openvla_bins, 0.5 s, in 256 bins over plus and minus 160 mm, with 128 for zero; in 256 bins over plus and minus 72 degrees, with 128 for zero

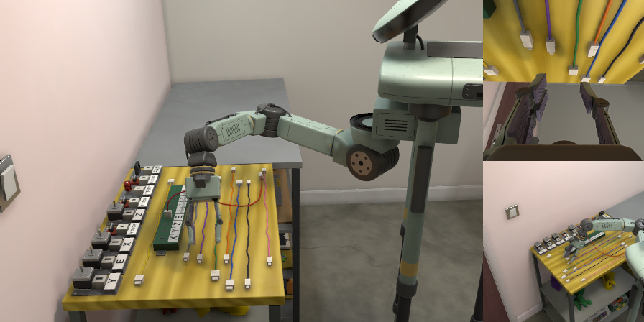R -90 187 1212, 5 97 -23, 100 -6 0, 50. Base. Camera 754, -5 -91 -42

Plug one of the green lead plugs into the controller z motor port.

143 143 115 110 128 128 106 128 128 128
